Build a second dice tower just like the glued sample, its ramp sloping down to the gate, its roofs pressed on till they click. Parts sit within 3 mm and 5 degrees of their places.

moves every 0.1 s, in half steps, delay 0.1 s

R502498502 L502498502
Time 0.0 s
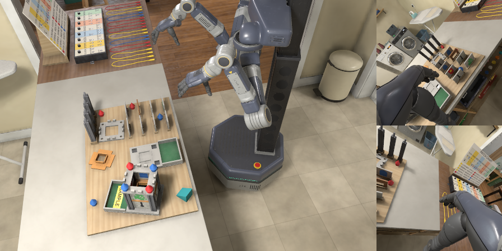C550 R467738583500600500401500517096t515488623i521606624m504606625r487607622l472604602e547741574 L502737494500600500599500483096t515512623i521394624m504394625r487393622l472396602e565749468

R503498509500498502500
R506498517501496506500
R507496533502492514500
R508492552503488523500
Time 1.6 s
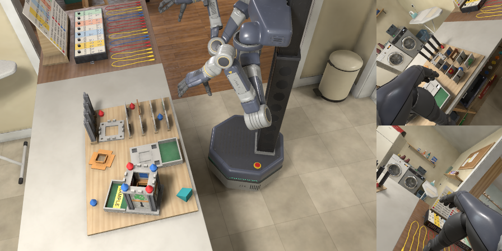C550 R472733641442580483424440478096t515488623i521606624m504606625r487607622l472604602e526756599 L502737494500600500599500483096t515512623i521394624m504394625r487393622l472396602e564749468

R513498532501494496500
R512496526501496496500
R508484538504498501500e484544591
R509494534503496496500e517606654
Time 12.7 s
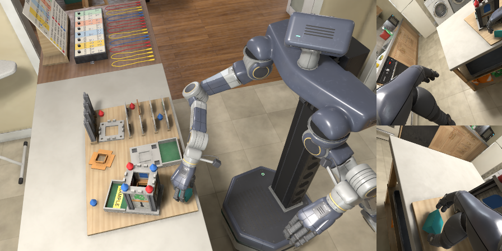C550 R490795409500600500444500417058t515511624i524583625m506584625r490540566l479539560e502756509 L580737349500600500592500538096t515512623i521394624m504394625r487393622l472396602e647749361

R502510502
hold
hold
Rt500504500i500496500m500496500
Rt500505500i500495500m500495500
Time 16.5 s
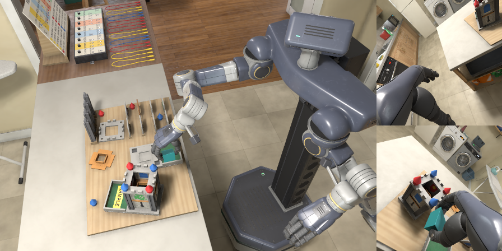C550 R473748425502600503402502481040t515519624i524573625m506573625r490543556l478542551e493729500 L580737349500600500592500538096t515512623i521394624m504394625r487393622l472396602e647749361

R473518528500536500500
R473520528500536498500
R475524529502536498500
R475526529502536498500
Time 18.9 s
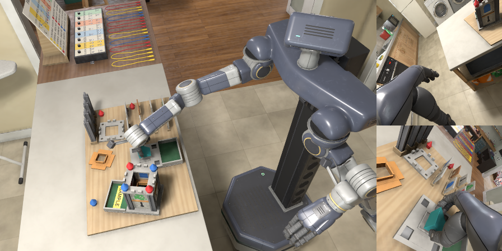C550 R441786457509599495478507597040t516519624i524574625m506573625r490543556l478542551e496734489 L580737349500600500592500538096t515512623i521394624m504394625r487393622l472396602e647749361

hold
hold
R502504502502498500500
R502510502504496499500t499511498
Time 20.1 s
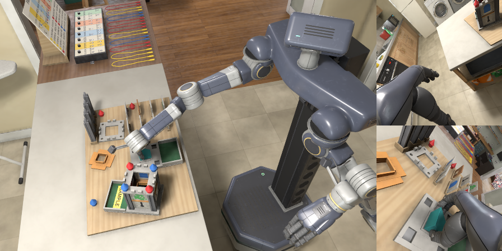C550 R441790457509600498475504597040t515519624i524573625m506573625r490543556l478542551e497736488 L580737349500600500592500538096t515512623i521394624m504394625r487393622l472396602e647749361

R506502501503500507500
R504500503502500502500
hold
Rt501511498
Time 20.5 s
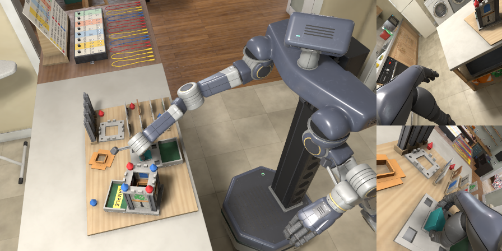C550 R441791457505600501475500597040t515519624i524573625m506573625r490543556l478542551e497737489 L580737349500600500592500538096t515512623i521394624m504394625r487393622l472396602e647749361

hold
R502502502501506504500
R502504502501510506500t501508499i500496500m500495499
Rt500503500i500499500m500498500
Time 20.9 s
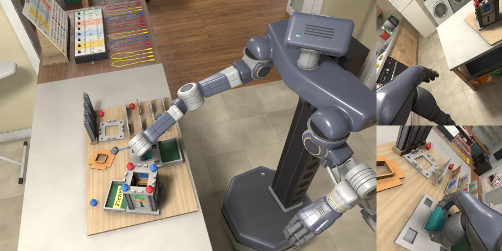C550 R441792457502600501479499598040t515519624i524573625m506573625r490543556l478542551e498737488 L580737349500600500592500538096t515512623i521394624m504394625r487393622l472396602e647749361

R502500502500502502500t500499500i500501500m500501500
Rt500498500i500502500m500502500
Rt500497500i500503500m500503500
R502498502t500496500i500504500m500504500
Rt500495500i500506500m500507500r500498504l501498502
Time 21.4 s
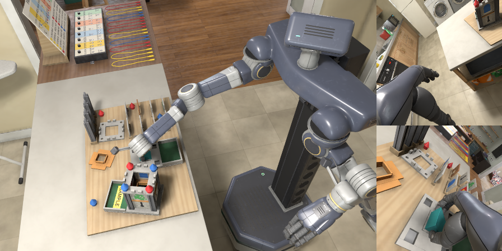C550 R441792457502600501480499598047t515515624i524577625m506577626r490543556l478542551e498737487 L580737349500600500592500538096t515512623i521394624m504394625r487393622l472396602e647749361

Rl500499503
Rr500498507l500498505
Rr500500504
Rr500500504l500500502
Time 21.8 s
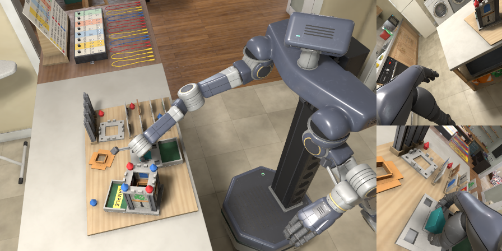C550 R441791457502600501480499598055t515511624i524581625m506582626r490541562l478540556e498737488 L580737349500600500592500538096t515512623i521394624m504394625r487393622l472396602e647749361

Ri500501500l501500502
Rr500500502
Rr500500502l500500502
hold
R502498502r500499501l500500501
R502490502
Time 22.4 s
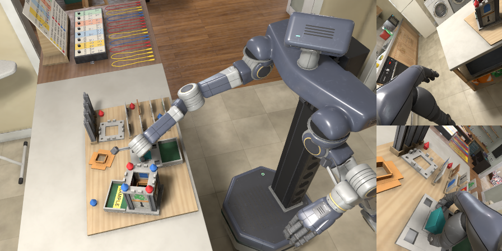C550 R441791457502600501480499598056t515511624i524582625m506583626r490541566l478540559e498737487 L580737349500600500592500538096t515512623i521394624m504394625r487393622l472396602e647749361

R502476502
R501456504
R501444504e489470504
R502446502
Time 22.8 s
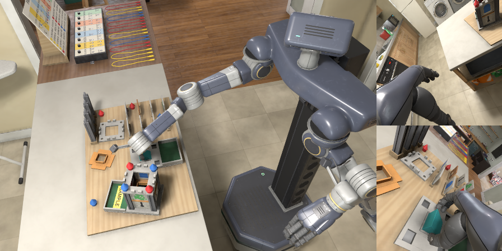C550 R441785457501600501480499598056t515511624i524582625m506583626r490540566l478540559e496734489 L580737349500600500592500538096t515512623i521394624m504394625r487393622l472396602e647749361

R502454502
R504468503
R502480502
R502490502
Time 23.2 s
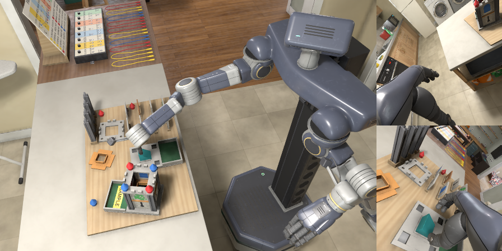C550 R441776457502600501480499598056t515511624i524582625m506583626r490540566l478540559e495730489 L580737349500600500592500538096t515512623i521394624m504394625r487393622l472396602e647749361

R502496502
hold
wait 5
R504500503 B500497501
B500491505
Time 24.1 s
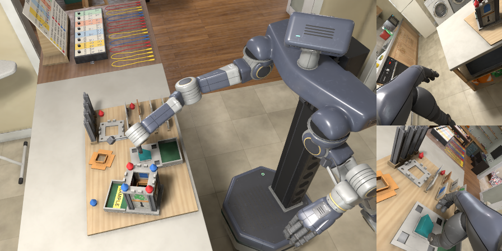C550 R441775457502600502480499598056t515511624i524582625m506583626r490540566l478540559e495730490 L580737349500600500592500538096t515512623i521394624m504394625r487393622l472396602e647749361

B499481510
R499500508 B499471515
B499461520
B500453524
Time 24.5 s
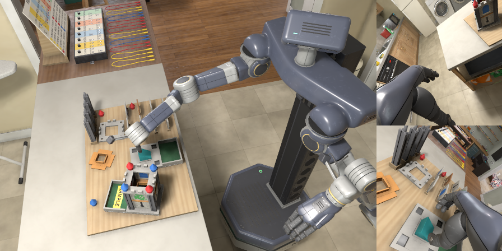C550 R439775460501600502476499597056t515511624i524582625m506583626r490540566l478540559e490730496 L581737357500600500591500542096t515512623i521394624m504394625r487393622l472396602e647749374

B500446528
B500441531
B500437533
B500435534
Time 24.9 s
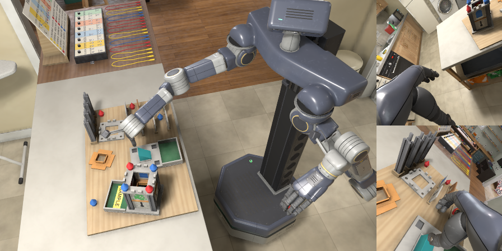C550 R429775469501600502467499594056t515511624i524582625m506583626r490540566l478540559e478730509 L581737381500600500586500551096t515512623i521394624m504394625r487393622l472396602e646749402

B500433534
B500434534
B500436533
B499439532
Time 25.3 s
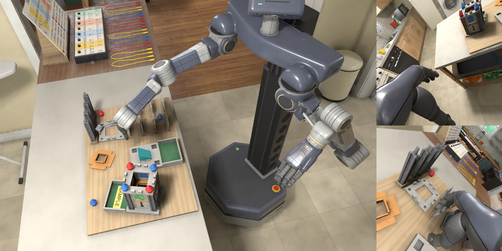C550 R420775477501600502458499591056t515511624i524582625m506583626r490540566l478540559e463730522 L579737403500600500581500558096t515512623i521394624m504394625r487393622l472396602e641749434

B499444529
B500451525
B500459521
B499468517
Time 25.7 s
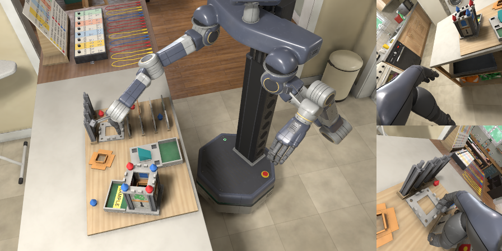C550 R410775483501600502451499587056t515511624i524582625m506583626r490540566l478540559e451730531 L576737424500600500576500565096t515512623i521394624m504394625r487393622l472396602e635749457

B499477513
B500487507
hold
hold
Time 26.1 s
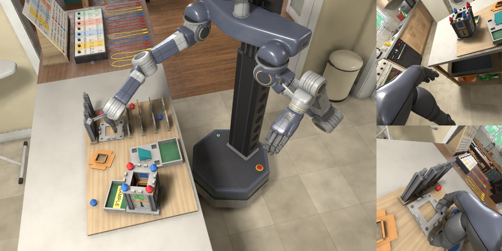C550 R407775485501600502448499585056t515511624i524582625m506583626r490540566l478540559e447730533 L574737431500600500574500567096t515512623i521394624m504394625r487393622l472396602e633749464

hold
hold
hold
hold
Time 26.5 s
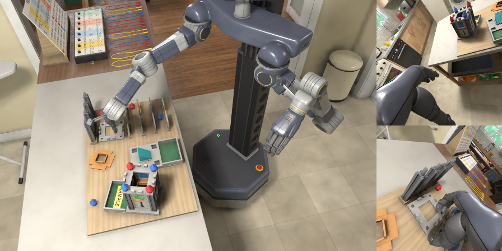C550 R407775484501600502448499585056t515511624i524582625m506583626r490540566l478540559e447730533 L574737430500600500574500567096t515512623i521394624m504394625r487393622l472396602e633749464

hold
hold
R500486502500498500500t500503500i500497500m500497500e498488502
R495474503500492500500t500511500i500489500m500489500e489472506
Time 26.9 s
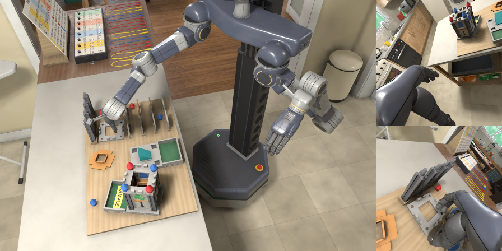C550 R407775484501600502448499585056t515511624i524582625m506583626r490540566l478540559e446729533 L574737430500600500574500567096t515512623i521394624m504394625r487393622l472396602e633749464

R487466504500484500500t500504500i499498500m500498499r500500499
R481460503498474500500t500502500i499498500m500498500r499500500
R477460503498468500500t500503500i500496500m500496500
R475462502500466500500i500495500m500495500
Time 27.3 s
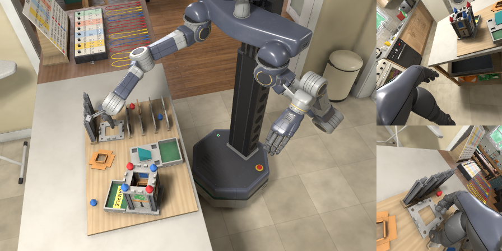C550 R404767484501600501435499576045t515517624i523577625m506577625r490540566l478540559e442724538 L574737430500600500574500567096t515512623i521394624m504394625r487393622l472396602e633749464

R474464500500466500500t500504500i500496500m500496500
R474466500498464500500r501500500
R473468502498464502500t501506499i500496499m500496499r501501498l501500499
R475470502498464502500t500501500i500499500m500499500r501500500l501499500
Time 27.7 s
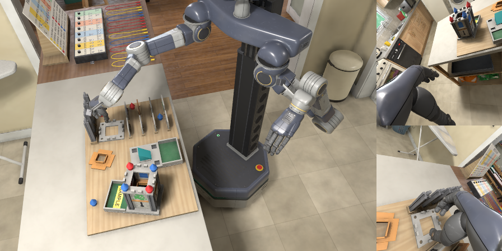C550 R397759484500600501415499553033t515523624i524571625m506571625r490540566l479540559e439721544 L574737430500600500574500567096t515512623i521394624m504394625r487393622l472396602e633749464

R475472502500464500500i500501500e485482530
R475472502500466500500r500500501l500500501
R473474502498466500500m500501500
R474476500498464500500
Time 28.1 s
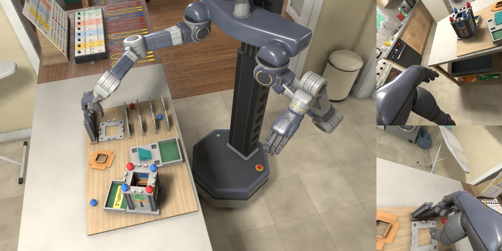C550 R392754483500600501405499532033t515523624i524571625m506571625r491540566l479539559e436718550 L574737430500600500574500567096t515512623i521394624m504394625r487393622l472396602e633749464

R474478500498464500500
R475482502498466500500
R475488502498466500500
R475494502498466500500
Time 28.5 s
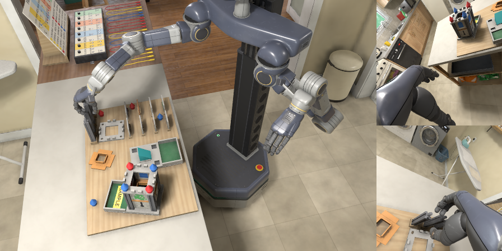C550 R386749483500600501400500502034t515522624i524572625m506571625r491540566l479539560e434717556 L574737430500600500574500567096t515512623i521394624m504394625r487393622l472396602e633749464

R478504501498468500500
R482516501500472500500e495506519
R488528502500480500500
R491536503498488502500
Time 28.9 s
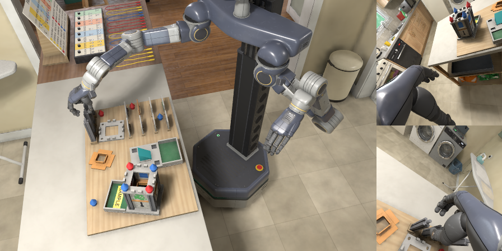C550 R382752483500600501402500483034t515522624i524572625m506571625r491540566l479539560e432719561 L574737430500600500574500567096t515512623i521394624m504394625r487393622l472396602e633749464

R496532501498494502500
R497520504500498500500
R501510504
R502502502
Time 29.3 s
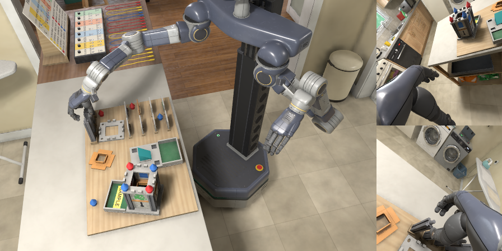C550 R381758483500600500402500478034t515522624i524572625m506571625r491540566l479539560e432723562 L574737430500600500574500567096t515512623i521394624m504394625r487393622l472396602e633749464

hold
hold
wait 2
R502510502
R502524502
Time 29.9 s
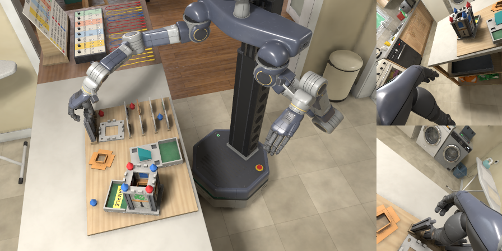C550 R381758483500600500402500478034t515522624i524572625m506571625r491540566l479539560e432723562 L574737430500600500574500567096t515512623i521394624m504394625r487393622l472396602e633749464

R500536502
R500540502
R501532504
R501520504
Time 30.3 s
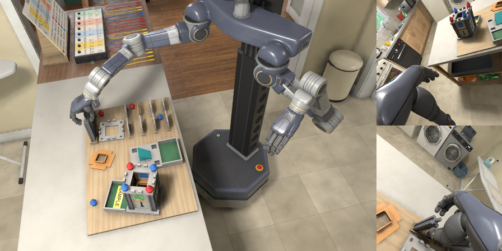C550 R381767483500600500402500478034t515522624i524572625m506571625r491540566l479539560e433727563 L574737430500600500574500567096t515512623i521394624m504394625r487393622l472396602e633749464

R502508502
hold
hold
Rt500505500i500496500m500495500
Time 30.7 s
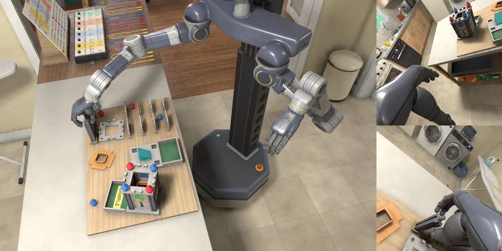C550 R381768483500600500402500478034t515522624i524572625m506571625r491540566l479539560e433728563 L574737430500600500574500567096t515512623i521394624m504394625r487393622l472396602e633749464

hold
Ri500496500m500495500
Rt500504500i500496500m500495500
Ri500496500m500495500
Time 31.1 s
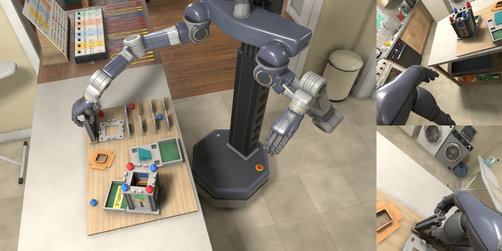C550 R381768483500600500402500478023t515528624i524566625m506565625r491540566l479539560e433728563 L574737430500600500574500567096t515512623i521394624m504394625r487393622l472396602e633749464

Rt500504500i500496500m500495500
Rt500499500i500496500m500499500
Ri500495500
Rt500503499i500499500m500498499
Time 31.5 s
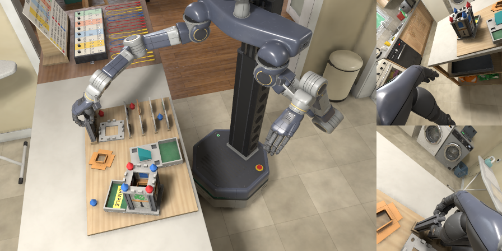C550 R381768483500600500402500478020t515527624i524561626m506563626r491540566l479539560e433728563 L574737430500600500574500567096t515512623i521394624m504394625r487393622l472396602e633749464

Rt501510498i500499499m500495498r499500499l500500499
Rt501514497i499497499m500494498r500500497l500500497
Rt501514496i499495498m499493497r500500497l501500497
Ri499494498r500500497
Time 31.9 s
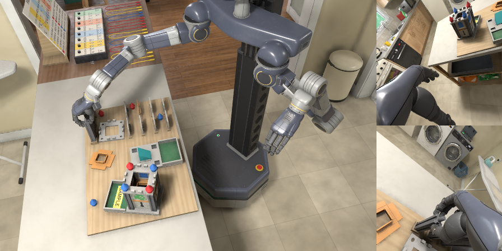C550 R381768483500600500402500478017t515531624i524563625m506562625r490540563l479539557e433728563 L574737430500600500574500567096t515512623i521394624m504394625r487393622l472396602e633749464

Rm499492497r500500497l501501498
Rr500500497l500500498
Rt501512497r500500497l500500498
Rr500500497l500500498
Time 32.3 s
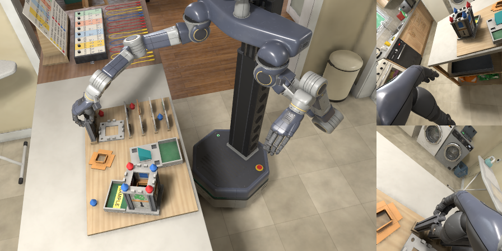C550 R381768483500600500402500478017t515530624i524562625m506562625r490540560l479540555e433728563 L574737430500600500574500567096t515512623i521394624m504394625r487393622l472396602e633749464

hold
Rr500501498l500501498
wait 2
R502486500r499501499l500501499
R502472500
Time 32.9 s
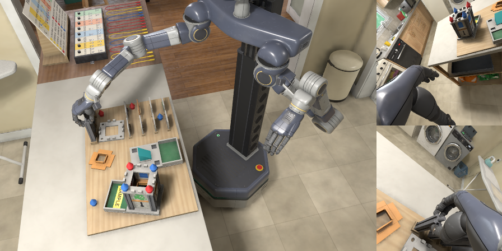C550 R381767483500600500402500478017t515530624i524562625m506561625r490541557l479541552e433728563 L574737430500600500574500567096t515512623i521394624m504394625r487393622l472396602e633749464

R502460502e497474495
R508454499t500513497r500501499
R530454490500500502500
R556458476502500502500
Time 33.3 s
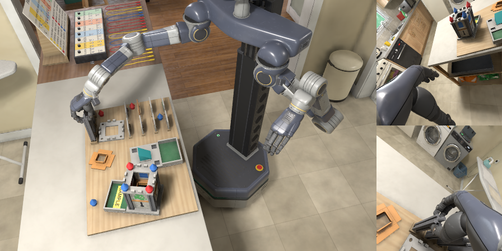C550 R382759482500600500402500479017t515530624i524562625m506561625r490542556l478542551e433723562 L574737430500600500574500567096t515512623i521394624m504394625r487393622l472396602e633749464

R576464467503500505500
R589472461503500505500e507480465
R595476460503500505500
R597478460503500505500
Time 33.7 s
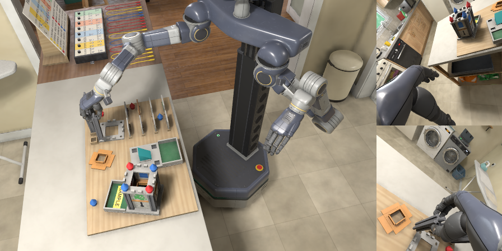C550 R399752474496600502402497478017t515530625i524562625m506561625r490542556l478542551e434719555 L574737430500600500574500567096t515512623i521394624m504394625r487393622l472396602e633749463

R597480458503500505500
R595482460503500505500e523482443
R595484460503500505500
R597486458504500503500
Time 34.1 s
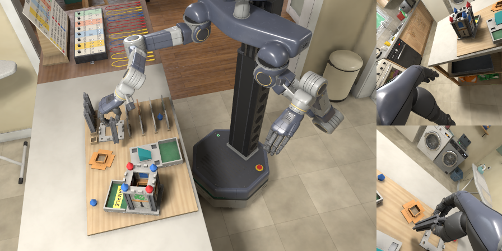C550 R423748463492600505403493478017t515530625i524562625m506561625r490542556l478542551e439716543 L574737430500600500574500567096t515512623i521394624m504394625r487393622l472396602e633749463

R597490458504500503500
R595494460503498505500e544488436
R595500460503498505500e550488437
R595506460503500505500e558494434
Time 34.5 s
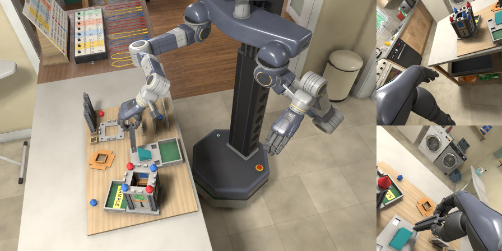C550 R442746455489599507403491478017t515530625i524562625m506561625r490542556l478542551e449714528 L574737430500600500574500567096t515512623i521394624m504394625r487393622l472396602e633749464

R589518463503500505500
R575528469
R552538479502500502500
R530540488
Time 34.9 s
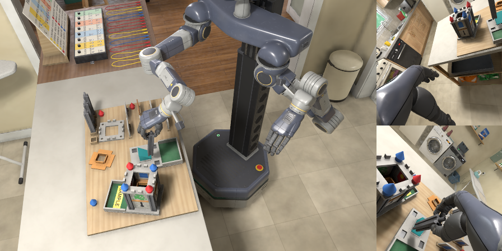C550 R460752447486599509403489477016t515530625i524562625m506562625r490542556l478542551e460717518 L574737430500600500574500567096t515512623i521394624m504394625r487393622l472396602e633749464

R512534498
R504520503
R502508502
hold
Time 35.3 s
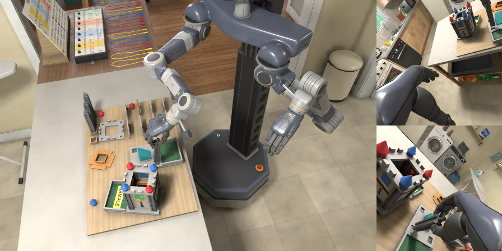C550 R463758446486599510403488477016t515530625i524562625m506562625r490542556l478542551e462720517 L574737430500600500574500567096t515512623i521394624m504394625r487393622l472396602e633749464

hold
R499498504
hold
R497502504500498500500
R495508503502496498500
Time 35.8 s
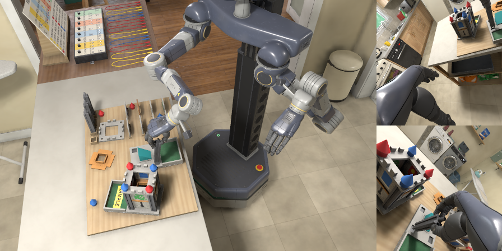C550 R463758446486599510403488477016t515530625i524562625m506562625r490542556l478542551e461720517 L574737430500600500574500567096t515512623i521394624m504394625r487393622l472396602e633749464

R495514503503496496500
R495516503503496496500
R497512504
R500508502t499513496m500493497r500501499
